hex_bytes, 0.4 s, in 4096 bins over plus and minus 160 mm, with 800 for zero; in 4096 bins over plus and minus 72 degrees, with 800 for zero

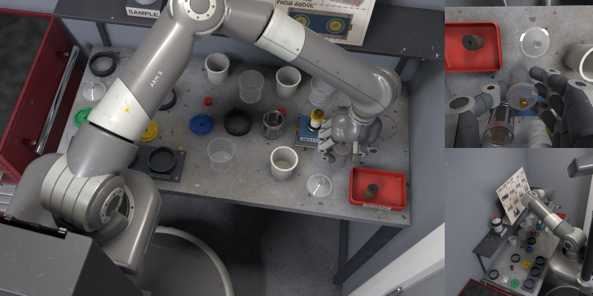R 296 1100 542, -2 100 1, -97 -2 22, 44, tips 0 -31 175, 30 25 177, 0 36 179, -30 25 177. Base. Camera 1199, -1 90 45, 100 1 0

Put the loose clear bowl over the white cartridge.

6FE8EE4248088076D1CFD80080F8018008008008007EF7FD800800800800800800
